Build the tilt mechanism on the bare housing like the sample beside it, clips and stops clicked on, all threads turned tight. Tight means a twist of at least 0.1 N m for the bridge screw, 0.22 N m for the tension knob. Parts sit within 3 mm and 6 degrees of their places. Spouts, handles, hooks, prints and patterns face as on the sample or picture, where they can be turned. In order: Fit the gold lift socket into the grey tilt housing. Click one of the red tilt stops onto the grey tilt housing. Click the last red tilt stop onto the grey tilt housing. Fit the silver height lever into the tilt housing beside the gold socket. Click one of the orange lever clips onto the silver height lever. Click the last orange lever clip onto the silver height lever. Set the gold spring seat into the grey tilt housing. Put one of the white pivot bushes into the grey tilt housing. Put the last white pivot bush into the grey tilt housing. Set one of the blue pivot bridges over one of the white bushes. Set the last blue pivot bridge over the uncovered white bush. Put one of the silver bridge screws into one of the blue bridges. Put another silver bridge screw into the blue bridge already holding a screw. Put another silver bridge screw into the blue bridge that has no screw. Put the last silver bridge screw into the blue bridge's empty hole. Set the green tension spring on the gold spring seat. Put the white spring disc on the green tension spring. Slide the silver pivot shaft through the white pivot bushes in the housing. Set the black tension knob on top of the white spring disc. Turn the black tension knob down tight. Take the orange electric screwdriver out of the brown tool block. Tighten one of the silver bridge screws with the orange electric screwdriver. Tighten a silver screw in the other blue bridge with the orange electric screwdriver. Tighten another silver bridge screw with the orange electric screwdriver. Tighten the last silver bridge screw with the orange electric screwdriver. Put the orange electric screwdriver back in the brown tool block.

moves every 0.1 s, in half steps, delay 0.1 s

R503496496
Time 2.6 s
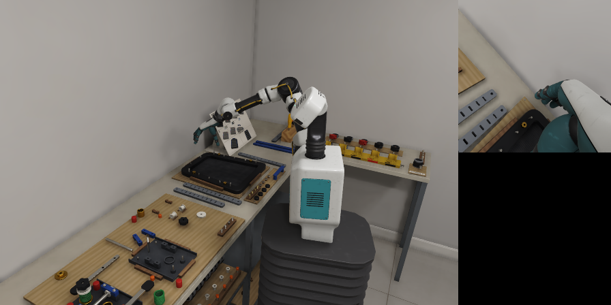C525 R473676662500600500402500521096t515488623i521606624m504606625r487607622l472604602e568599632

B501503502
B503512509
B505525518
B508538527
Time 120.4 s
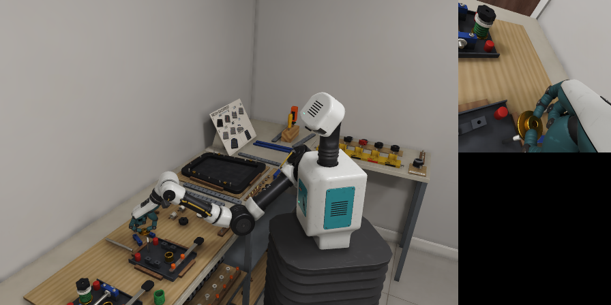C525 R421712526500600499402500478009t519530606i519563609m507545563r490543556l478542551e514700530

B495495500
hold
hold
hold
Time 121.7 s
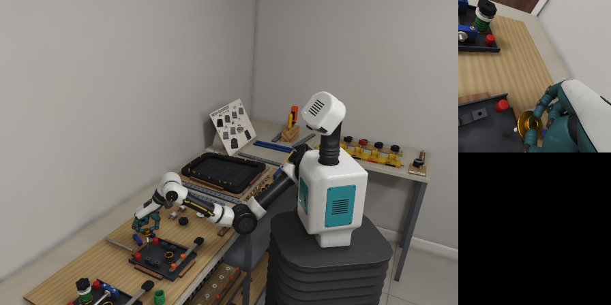C525 R423715528500600500402500478009t519530606i519563609m507545563r490543556l478542551e517701533

R502514492
Rt499509496i501487492
hold
hold
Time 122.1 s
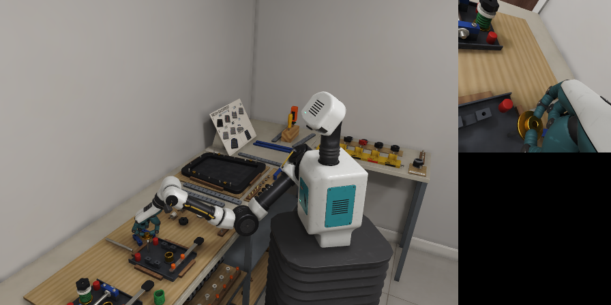C525 R423718527500600500402500479009t519530607i518563608m507545563r490543556l478542551e518702533

R502498500502500500500
R502502502
R502506500
R502508500
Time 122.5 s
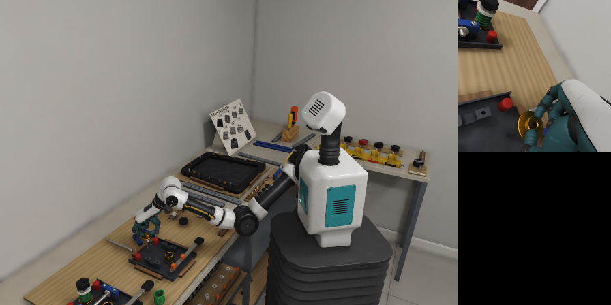C525 R423718527500600500402500479009t519530607i518563608m507545563r490543556l478542551e518702533

R502510498
R502510498
R502508498
R502508498
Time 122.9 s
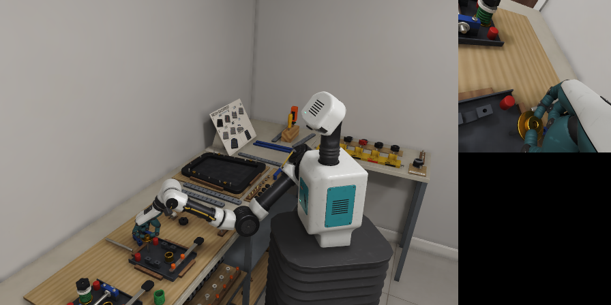C525 R423721527500600500402500479009t519530607i518563608m507545563r490543556l478542551e519703533

R502508498
R502510498
R502508498
R502510498
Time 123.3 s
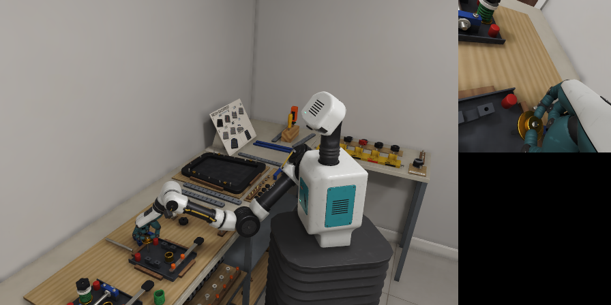C525 R423724527500600500402500479009t519530607i518563608m507545563r490543556l478542551e519704533

R502508498
R502508498
R502508498
R502508498
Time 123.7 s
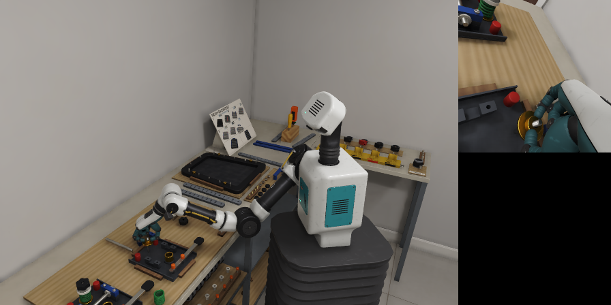C525 R423726527500600500402500479009t519530607i518563608m507545563r490543556l478542551e520705533

R502510498
R502508498
R502510498
R502508498
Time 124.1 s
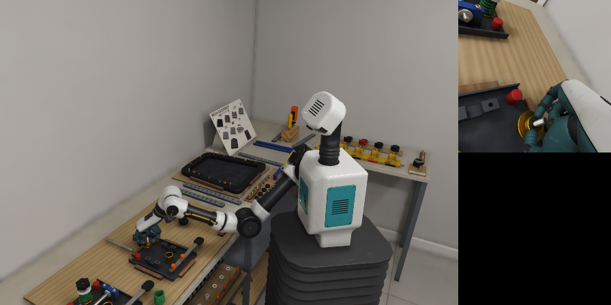C525 R423729527500600500402500479009t519530607i518563608m507545563r490543556l478542551e521706534

R502510498
R502508498
R502510498t498509497i503487492
R502508498
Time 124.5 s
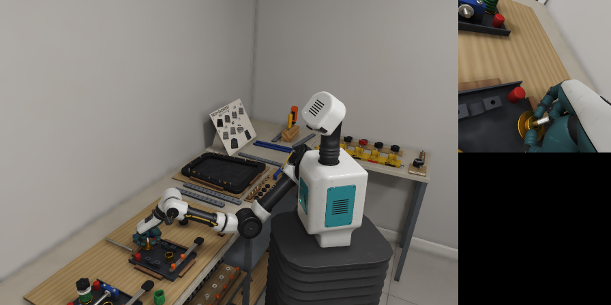C525 R423731527500600500402500479009t519530607i518563608m507545563r490543556l478542551e522706534

R502508498
R502508498
R502510498
R502510500
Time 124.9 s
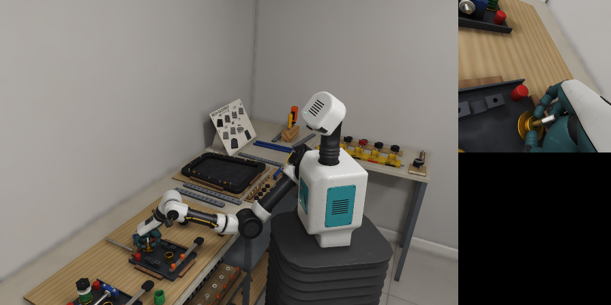C525 R423734527500600500402500479009t517530607i519563608m507545563r490543556l478542551e522707534

R502508500
R502508498
R502508498
R502508498
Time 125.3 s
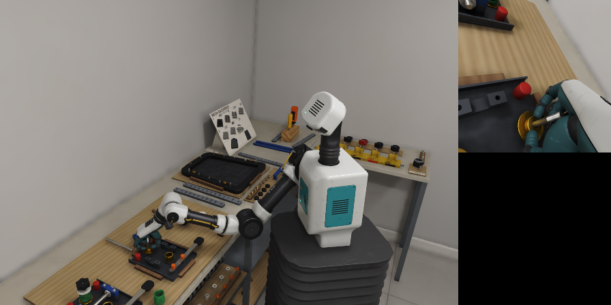C525 R423736527500600500402500479009t517530607i519563608m507545563r490543556l478542551e523707534

R502506498
hold
Rt501509496
hold
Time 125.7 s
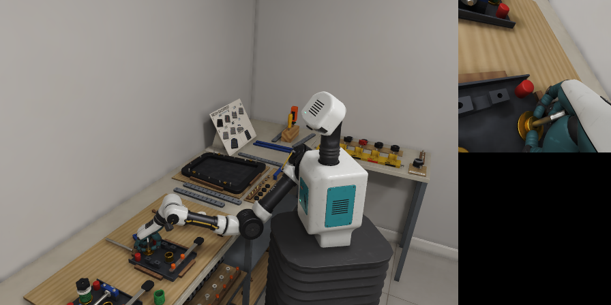C525 R423738527500600500402500479009t517530607i519563608m507545563r490543556l478542551e523708534

hold
Rt500505498i501493496
Rt499500500i500500501
Rt499498500i500502500
